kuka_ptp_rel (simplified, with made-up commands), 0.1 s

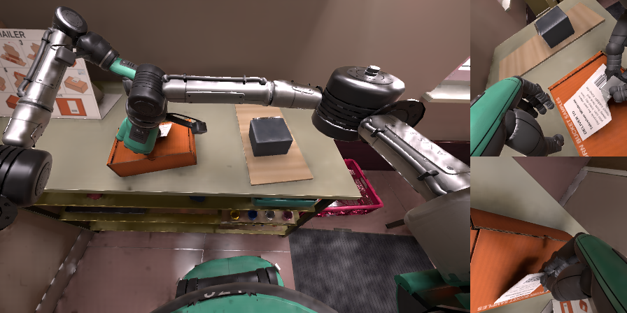R joints 95 7 -88 92 70 -61 -77, 494 183 115, 79 22 -57, -59 52 -62, 0, tips 15 45 123, 22 51 126, 4 46 123, -13 47 122, -28 49 109. L joints 75 25 -30 57 78 -103 -64, 603 196 135, -7 1 -100, -6 100 1, 40, tips 15 -19 124, 21 -74 126, 4 -74 126, -13 -75 122, -27 -77 109. Torso joints 217. Base. Head -7 44. Camera 148 -10 439, 60 -9 -79, -12 -99 2

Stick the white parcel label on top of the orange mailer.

R: PTP_REL {A1 -0.73, A2 0.79, A3 0.38, A4 0.52, A5 0.27, A6 0.91, A7 0.06}
L: PTP_REL {A1 -1.64, A2 1.74, A3 -0.62, A4 3.81, A5 1.75, A6 0.45, A7 1.78}
L: GRIP(40.3)
